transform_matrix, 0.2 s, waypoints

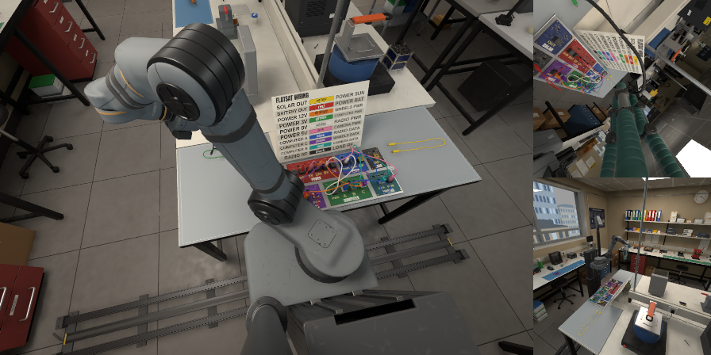R 450 162 1252, 32 -72 -61, 94 28 17, 15. Base. Camera 3 158 1708, 46 -8 -89, -17 -98 0
matrix: -0.053 0.944 0.324 0.450 0.629 0.284 -0.724 0.162 -0.776 0.165 -0.609 1.252; gripper: 0.015
base: 0.000 0.000 0.000

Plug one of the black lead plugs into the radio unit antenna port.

matrix: 0.101 0.894 0.435 0.422 0.521 0.325 -0.789 0.158 -0.848 0.307 -0.433 1.275; gripper: 0.010
